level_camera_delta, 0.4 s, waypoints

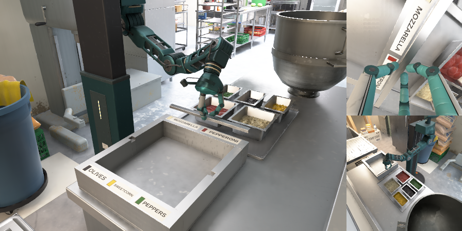R 125 452 884, 0 100 -1, 61 1 80, 17, tips 0 -23 153, 12 7 149, -12 7 149. Base. Camera 1446, 0 46 89, 100 1 0

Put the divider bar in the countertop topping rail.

R474498478496500503485t500512495i494496497m506496497 B500500500
